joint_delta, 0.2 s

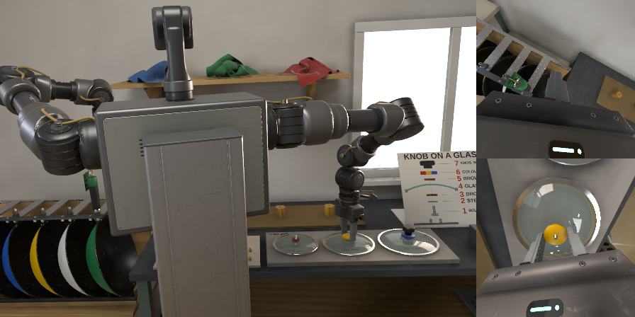R joints 81 85 -120 105 -52 -10 14, 301 -572 857, 0 0 -100, -100 -6 0, 43. L joints 112 30 -107 113 -71 -29 -8, 632 201 1168, 70 1 -71, 1 -100 0, 0. Torso joints 827. Base. Camera -861 87 1497, 94 -22 -26, -24 -97 -5

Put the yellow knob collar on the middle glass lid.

R499499500501500499501512 L500500500500500500500501 B500500500
